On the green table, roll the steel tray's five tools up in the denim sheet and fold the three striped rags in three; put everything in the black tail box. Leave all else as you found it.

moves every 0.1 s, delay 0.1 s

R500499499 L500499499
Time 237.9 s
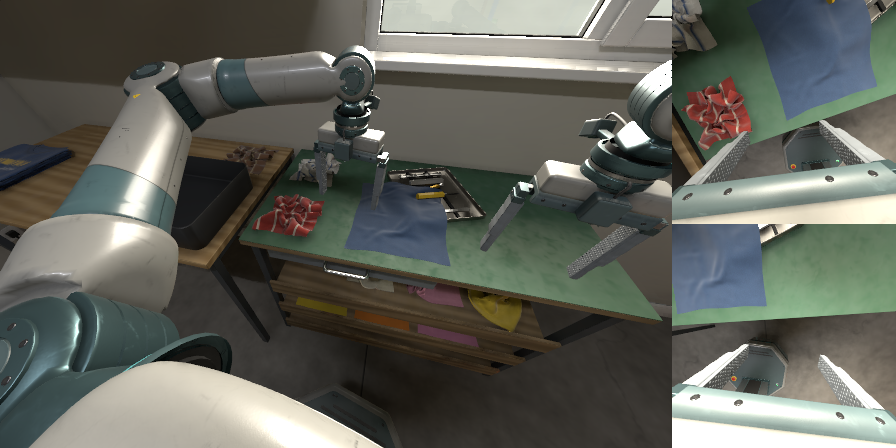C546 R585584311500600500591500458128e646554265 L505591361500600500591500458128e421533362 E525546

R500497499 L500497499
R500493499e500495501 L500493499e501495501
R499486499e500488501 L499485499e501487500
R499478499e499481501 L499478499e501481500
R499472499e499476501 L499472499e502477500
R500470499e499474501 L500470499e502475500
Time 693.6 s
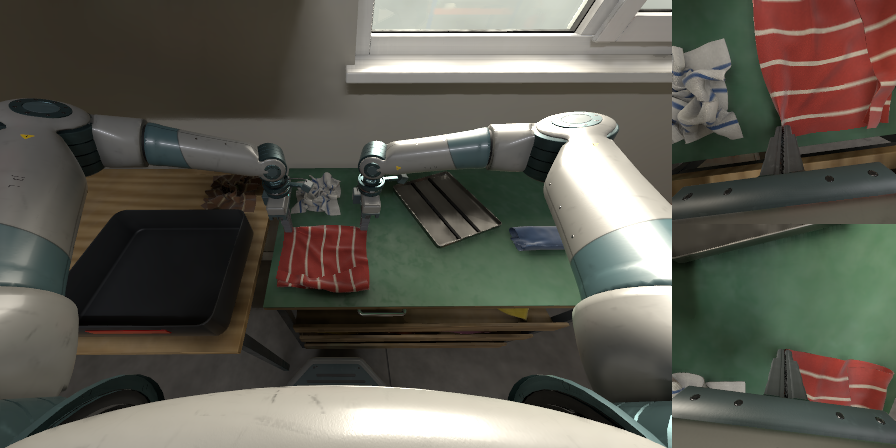C552 R521649363500600500501500400002e597555336 L459649361500600500501500400003e387548329 E500552

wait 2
R499489497501500500500 L500493498502499500500
R499478496503500500500 L500487497503499501500
R498464495506500500500 L501477497506500501500
R499454494508500500500 L501469496508500501500
R499447495511500500500 L501460496512500500500e491475493
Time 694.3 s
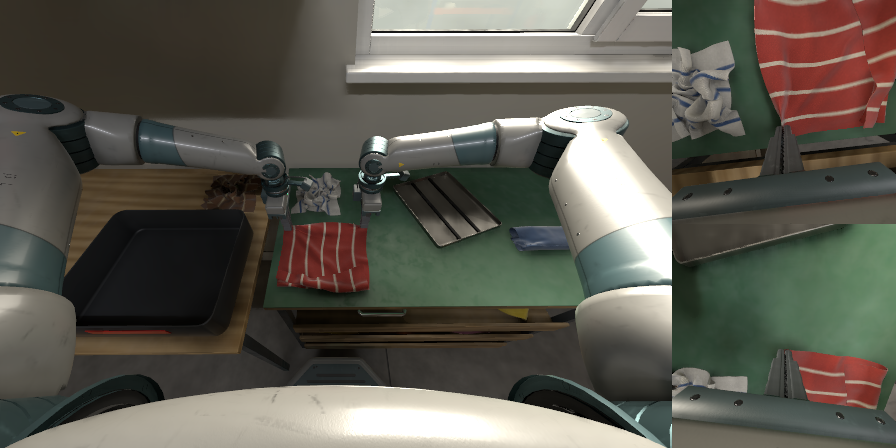C552 R520642362500600505501505400002e599550335 L459645361499600505502505400002e386544328 E500552

R499444495514500500500 L500453496514500500500e490470491
R499443495516500500500 L500447497516500500500e488468489
R500443495518500500500 L500443497517500500500e490467488
R500442497519500500500 L500441498519500500500
R500441499520500500500e504463492 L501441499520500501500
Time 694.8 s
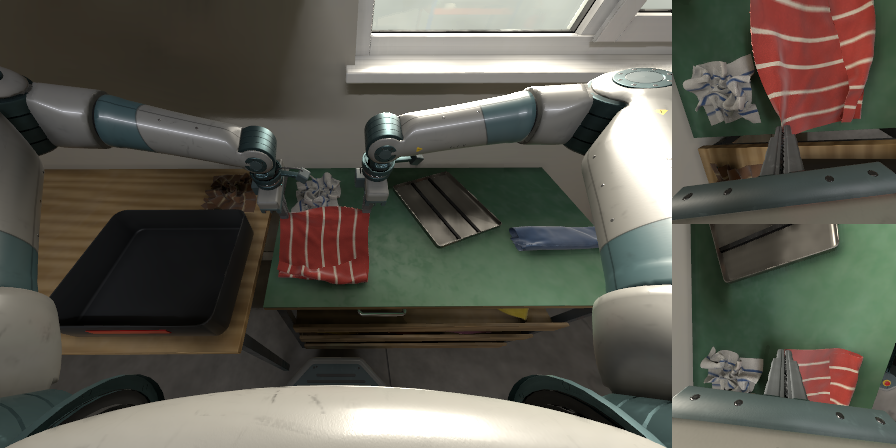C552 R520622361499597523501523403002e603538333 L459627360499597523502523403002e382534325 E500552

R500441502521500500500e502464492 L501441502521500501500
R500441505522500500500e501465492 L501441505522500501500
R500441508523500500500e499468492 L500441508523500500500
R500440511524500500500e499470492 L500440511524500500500
R500441514523500500500e498473492 L500440513523500500500
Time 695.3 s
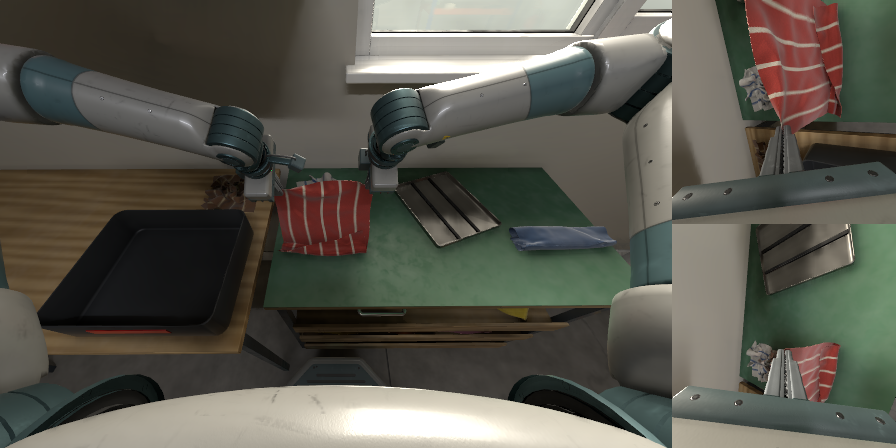C552 R520596363499585553501553415002e604521329 L459601362499584554501554416002e379519319 E500552

R500442515522500500500e498475492 L501441515522500501500
R500447516519500500500e499478492 L501447516519500501500
R501453516516500500500e499481492 L501454516516500501500
R501463514512500500500 L501463514513500500500
R500472511510500500500 L500472511510500500500
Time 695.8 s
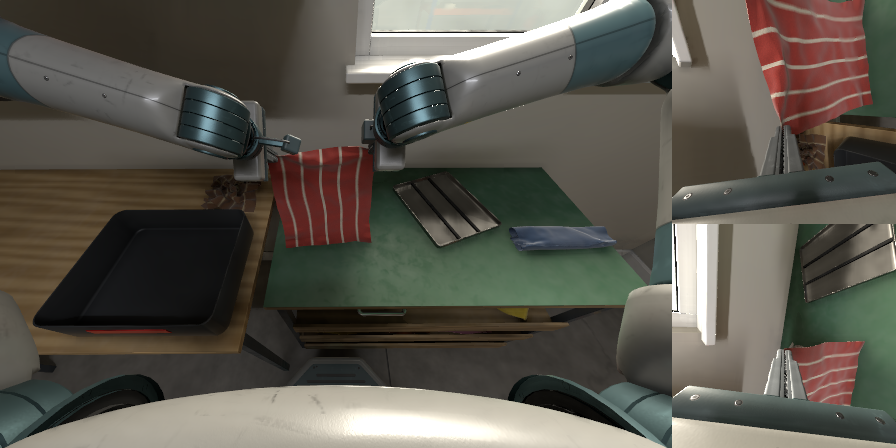C552 R520576369499568573501573432002e604512326 L459581368498568573501573432002e379512316 E500552

R500483506 L500482507
hold
R500496500
L500498499501500500500
hold
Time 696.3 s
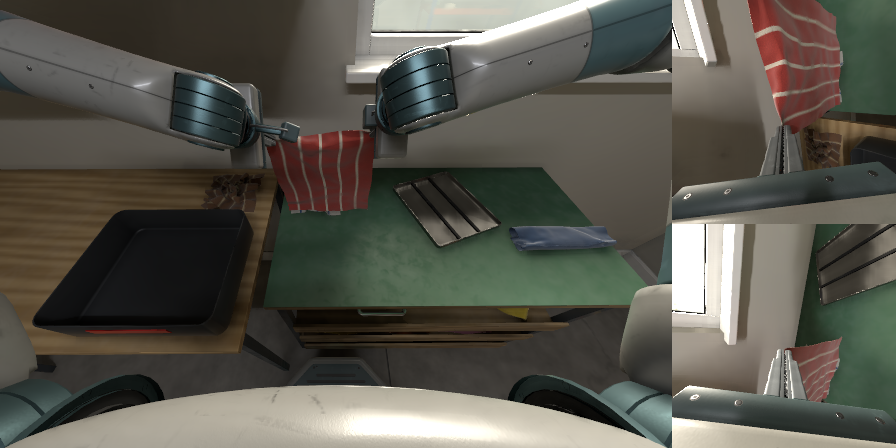C552 R520568372499562579501579438002e604510325 L459574371498562579501579438002e379510315 E500552

hold
hold
hold
hold
hold
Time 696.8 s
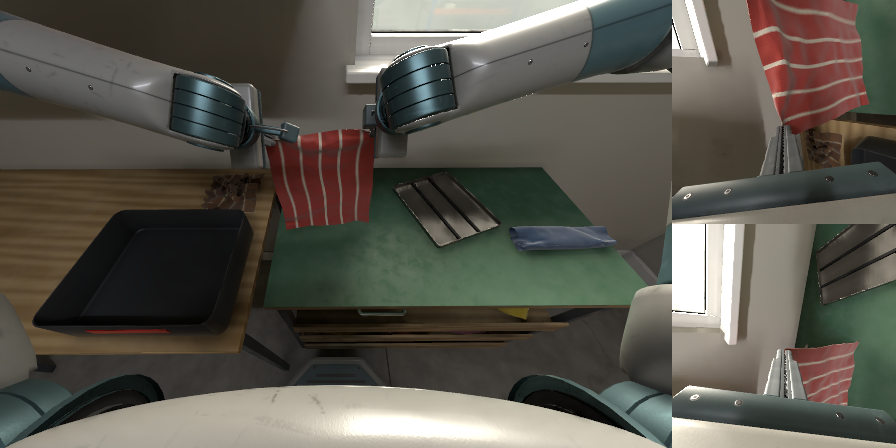C552 R520568372499562579501579438002e604510325 L459574371498561579501579439002e378510315 E500552

hold
hold
hold
hold
hold
